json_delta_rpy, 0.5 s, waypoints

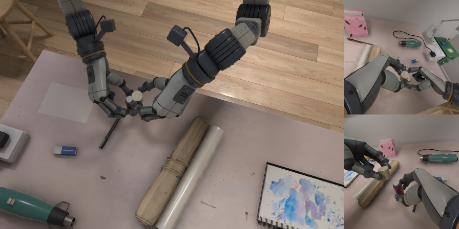R 528 -3 860, 2 72 -69, 100 -4 -1, 19, tips 17 30 125, 24 63 125, 5 63 125, -10 43 56, -22 42 51. L 534 35 936, -13 -75 -65, -97 -4 25, 19, tips 15 -30 124, 24 -64 125, 7 -63 125, -10 -42 56, -22 -42 51. Camera 794 177 1511, -39 -10 -92, -29 96 2

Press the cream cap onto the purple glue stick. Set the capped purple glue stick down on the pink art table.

{"right": {"position": {"x": 0.0, "y": 0.0, "z": 1.1}, "grip": 0.04, "thumb": {"thumb_x": -1.0, "thumb_y": 14.0, "thumb_z": -4.0}, "index": {"index_x": -1.0, "index_y": -6.5, "index_z": -1.8}, "middle": {"middle_x": 0.2, "middle_y": -5.8, "middle_z": -2.0}, "ring": {"ring_x": -0.2, "ring_y": -0.6, "ring_z": 0.5}, "little": {"little_x": 0.3, "little_y": 0.1, "little_z": 0.2}}, "left": {"position": {"x": 1.4, "y": -23.5, "z": -11.6}, "rotation": {"roll": 0.1, "pitch": 3.0, "yaw": -0.3}, "grip": 0.04, "thumb": {"thumb_x": 1.7, "thumb_y": -16.5, "thumb_z": -5.0}, "index": {"index_x": -1.7, "index_y": 9.4, "index_z": -2.7}, "middle": {"middle_x": -0.6, "middle_y": 6.3, "middle_z": -2.4}, "ring": {"ring_x": -0.1, "ring_y": -0.2, "ring_z": -0.1}, "little": {"little_x": 0.5, "little_y": 0.4, "little_z": 0.3}}}
